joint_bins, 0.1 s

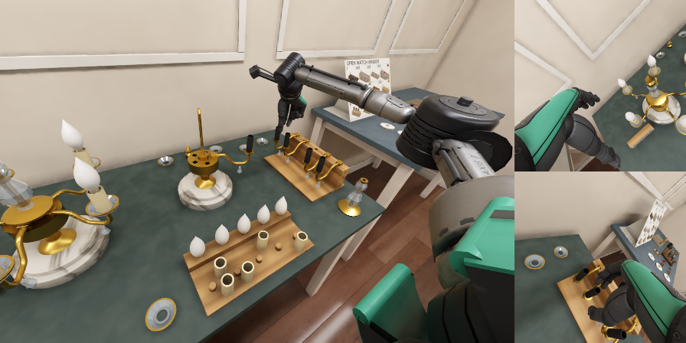R joints 105 62 -93 74 56 -80 74, 612 -510 208, 2 0 -100, 51 -86 1, 40, tips 15 19 125, 24 74 125, 7 74 125, -10 40 66, -21 39 60. L joints 104 54 -44 85 77 -104 12, 535 327 465, -1 0 -100, -98 21 0, 96, tips 15 12 123, 21 -106 124, 4 -106 125, -13 -107 122, -28 -104 102. Torso joints 217. Base. Head -34 32. Camera 143 -51 518, 61 -48 -63, -56 -83 9

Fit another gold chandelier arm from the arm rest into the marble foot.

132 118 118 111 132 121 145 106 128 128 128 128 128 128 128 128 128 128 128 128 128 128 128 128 128 128 128 128 128 128 255 128 128 128 128 128 128 128 128 128 128 128 128 128 128 128 128 128 128 128 128 128
